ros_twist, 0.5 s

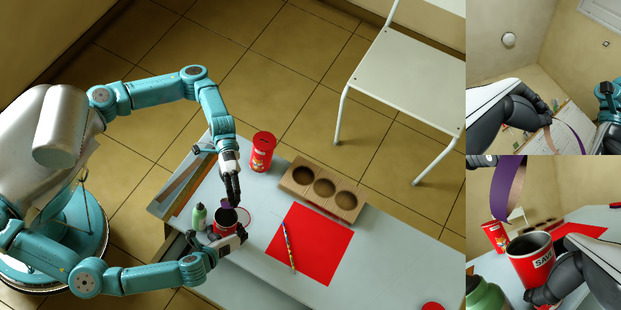R 693 137 67, -48 67 -57, 81 59 0, 64, tips 16 8 125, 21 87 126, 4 87 125. L 705 139 244, 56 -58 -60, -40 44 -80, 0, tips 14 -43 124, 21 -52 126, 5 -49 124. Camera 1012 -573 1669, -22 49 -84, 86 51 7

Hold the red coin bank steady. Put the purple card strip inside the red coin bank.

right_twist: {linear: {x: 0.000, y: 0.000, z: 0.000}, angular: {x: 0.00, y: 0.00, z: 0.00}}
right_gripper: {position: 0.049}
right_thumb: {thumb_x: -0.001, thumb_y: -0.002, thumb_z: 0.000}
right_index: {index_x: 0.001, index_y: 0.001, index_z: -0.002}
right_middle: {middle_x: 0.000, middle_y: 0.000, middle_z: 0.000}
left_twist: {linear: {x: 0.006, y: -0.021, z: -0.011}, angular: {x: -0.09, y: -0.05, z: 0.04}}
left_gripper: {position: 0.000}
left_thumb: {thumb_x: 0.000, thumb_y: 0.000, thumb_z: 0.000}
left_index: {index_x: 0.001, index_y: 0.000, index_z: 0.001}
left_middle: {middle_x: 0.000, middle_y: 0.000, middle_z: 0.000}
